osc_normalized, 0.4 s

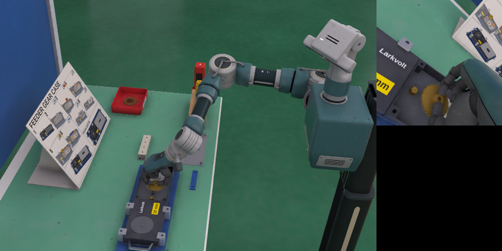R 596 98 63, 0 0 -100, 100 -1 0, 3, tips 18 33 106, 19 58 108, 7 45 63, -10 43 56, -22 42 51. Base. Camera 400 1291 1236, 6 -79 -60, -99 -10 3

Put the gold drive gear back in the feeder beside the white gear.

[0.052, 0.004, -0.049, 0.000, 0.000, 0.000, 1.00, 0.000, 0.000, 0.000, 0.000, 0.000, 0.000, 0.000, 0.000, 0.000, 0.000, 0.000, 0.000, 0.000, 0.000, 0.000, 0.000, 0.000, 0.000]
